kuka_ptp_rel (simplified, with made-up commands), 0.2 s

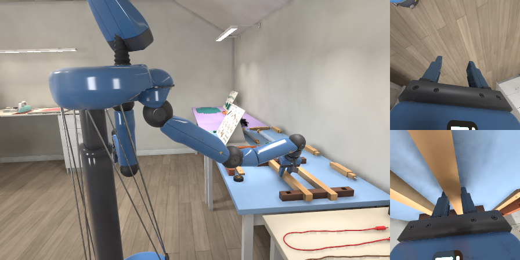R joints 19 49 54 29 -97 -76, 711 -324 851, 23 42 -88, -88 48 0, 30. L joints 83 -6 129 0 -111 -58, 119 548 785, 2 22 -98, -44 88 18, 60. Torso joints 561. Base. Camera -310 -1078 1371, 53 82 -23, 84 -55 -3

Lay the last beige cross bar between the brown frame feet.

R: PTP_REL {A1 0.04, A2 -0.29, A3 -0.42, A4 -0.03, A5 0.61, A6 -0.38}
R: GRIP(0.0)
